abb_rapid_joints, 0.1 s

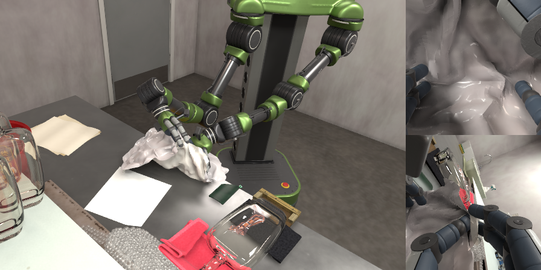R joints 50 30 100 54 -112 -36, 603 -510 882, 92 39 -5, 15 -22 96, 0, tips 0 -4 145, 12 2 146, -12 2 147. L joints -55 54 36 48 -24 46, 607 -500 777, 81 -51 -29, -55 -83 -9, 106, tips 0 62 146, 12 -62 147, -12 -61 147. Torso joints 335. Camera 1350 -570 1403, -83 13 -55, 11 99 7
T_ROB_R: MoveAbsJ [50.0,30.3,99.8,54.3,-112.4,-35.7], vmax, fine, tool0;
T_ROB_R: g_MoveTo 0.0;
T_ROB_R: Set_thumb [0.0,-4.2,144.9];
T_ROB_R: Set_index [11.5,2.5,145.7];
T_ROB_R: Set_middle [-11.5,1.8,147.1];
T_ROB_L: MoveAbsJ [-55.1,54.0,35.9,48.3,-24.4,45.9], vmax, fine, tool0;
T_ROB_L: g_MoveTo 106.0;
T_ROB_L: Set_thumb [0.0,61.6,146.1];
T_ROB_L: Set_index [11.5,-62.2,146.6];
T_ROB_L: Set_middle [-11.5,-60.7,146.7];
Set_torso [335.0];

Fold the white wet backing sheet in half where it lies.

T_ROB_R: MoveAbsJ [50.0,30.2,100.1,54.3,-112.3,-35.7], vmax, fine, tool0;
T_ROB_R: Set_thumb [0.0,17.2,132.8];
T_ROB_R: Set_index [11.5,-11.8,138.2];
T_ROB_R: Set_middle [-11.5,-16.3,137.2];
T_ROB_L: MoveAbsJ [-55.1,54.1,35.4,48.1,-24.5,45.9], vmax, fine, tool0;
T_ROB_L: g_MoveTo 112.0;
T_ROB_L: Set_thumb [0.0,66.5,145.2];
T_ROB_L: Set_index [11.5,-61.5,146.5];
T_ROB_L: Set_middle [-11.5,-64.8,146.0];
